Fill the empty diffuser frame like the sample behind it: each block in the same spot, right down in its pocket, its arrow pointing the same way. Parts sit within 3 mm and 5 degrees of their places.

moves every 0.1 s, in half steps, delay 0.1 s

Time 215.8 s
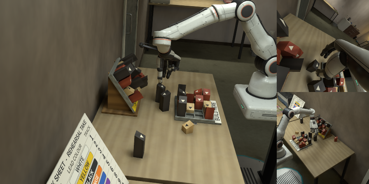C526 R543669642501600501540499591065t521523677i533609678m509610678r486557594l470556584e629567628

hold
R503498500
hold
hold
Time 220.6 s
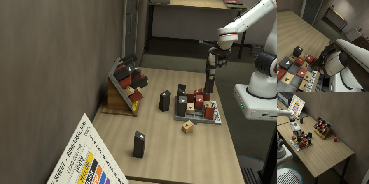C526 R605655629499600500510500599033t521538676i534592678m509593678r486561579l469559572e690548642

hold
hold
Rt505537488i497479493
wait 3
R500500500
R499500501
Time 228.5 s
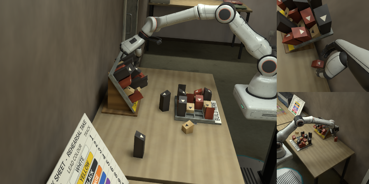C526 R493672687489597521415501447066t521523677i534610679m509610678r486557594l469555585e619580663

R468522519500480503500
R484514512500490503500
R496504504500496503500
R500500500
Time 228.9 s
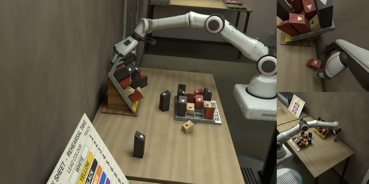C526 R484677692484597519427501432066t521523677i534610679m509610678r486557594l469555585e611595668

hold
hold
hold
hold
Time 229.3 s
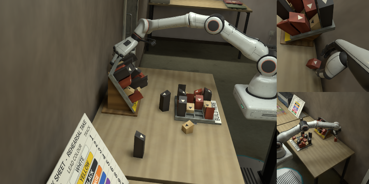C526 R484678692483597519427500431066t521523677i534610679m509610678r486557594l469555585e610595669

hold
hold
R503496497
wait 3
R503510497t500503500i499496499m500497500
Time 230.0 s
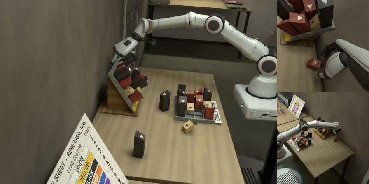C526 R484677692482597519427500431066t521523677i534610679m509610678r486557594l469555585e611594668

R503524497501498501500t500505500i499493499m500495500
R503540497t500505500m500495500
R501548499t500505500i500496500m500495500
R501540499t500504500i500496500m500495500
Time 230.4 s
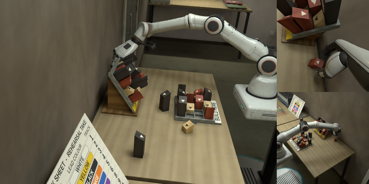C526 R484684692482597519428500431055t522527677i533603678m509605678r486557594l469555585e610595669

R501526499t500504500i500496500m500495500
R501508499t500504500i500496500m500495500
Rt500504500i500496500m500495500
Rt500505500i500496500m500495500
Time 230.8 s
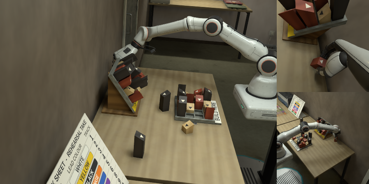C526 R484689692482596519428500431045t522532677i533599678m509598678r486557594l469555585e609598669

Rt500505500i500496500m500495500
Rt500505500i500496500m500495500
Rt499500500i500496501m500499500
Rt500507498i500498499m500496498
